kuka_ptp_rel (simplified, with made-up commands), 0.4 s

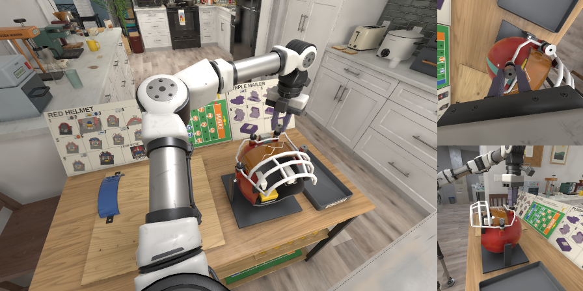R joints 7 112 90 81 69 93 -26, 610 -435 324, 0 0 -100, -88 -47 0, 24. Torso joints 684. Base. Head -25 43. Camera 245 -36 700, 66 -31 -68, -43 -90 0

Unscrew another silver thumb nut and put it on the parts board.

PTP_REL {A1 0.02, A2 0.08, A3 -0.21, A4 -0.15, A5 0.03, A6 0.27, A7 -49.36}
GRIP(0.0)
SET_torso({t1 -2.1})
